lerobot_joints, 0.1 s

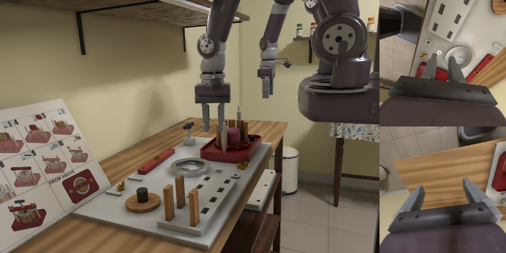R joints 43 23 20 108 0 29 -43, 323 -433 1029, 0 0 -100, 0 100 0, 94. L joints -1 10 36 112 2 22 -76, 364 179 1019, 1 -1 -100, 97 25 0, 30. Torso joints 815. Base. Camera 80 936 1222, 42 -88 -24, -91 -42 -5
{"right_j1.pos": 42.9, "right_j2.pos": 23.4, "right_j3.pos": 20.5, "right_j4.pos": 107.6, "right_j5.pos": 0.0, "right_j6.pos": 28.6, "right_j7.pos": -43.0, "right_grip.pos": 100, "left_j1.pos": -1.2, "left_j2.pos": 10.1, "left_j3.pos": 35.8, "left_j4.pos": 111.7, "left_j5.pos": 1.9, "left_j6.pos": 21.9, "left_j7.pos": -75.9, "left_grip.pos": 32, "t1.pos": 815.0, "forward.pos": 0.0, "left.pos": 0.0, "turn_left.pos": 0.0}

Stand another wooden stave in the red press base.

{"right_j1.pos": 42.9, "right_j2.pos": 23.4, "right_j3.pos": 20.5, "right_j4.pos": 107.7, "right_j5.pos": -0.1, "right_j6.pos": 28.5, "right_j7.pos": -42.8, "right_grip.pos": 100, "left_j1.pos": 8.4, "left_j2.pos": 12.6, "left_j3.pos": 36.3, "left_j4.pos": 109.9, "left_j5.pos": -0.3, "left_j6.pos": 20.5, "left_j7.pos": -87.5, "left_grip.pos": 32, "t1.pos": 815.0, "forward.pos": 0.1, "left.pos": -0.1, "turn_left.pos": 0.0}
